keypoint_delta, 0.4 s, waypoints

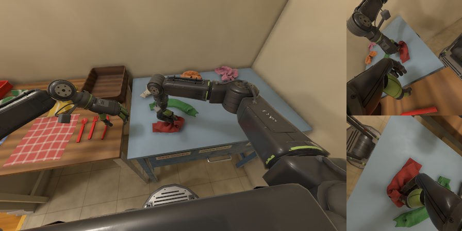R 5 507 365, 72 70 0, -70 72 -1, 0, tips 15 39 124, 22 53 126, 2 50 126, -13 47 122, -28 48 109. L -252 451 306, 0 100 -1, -97 -1 -23, 44, tips 15 -17 124, 21 -76 126, 4 -76 125, -13 -77 122, -28 -79 109. Base. Head -8 52. Camera 1374, 0 79 61, 100 0 0

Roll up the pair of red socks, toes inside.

R492508493500502510499501508t506543474i496474487m503485491r500501500l500501500 L500500500496500499505500501t499500500i500500500m500500500r500500500 B500500500
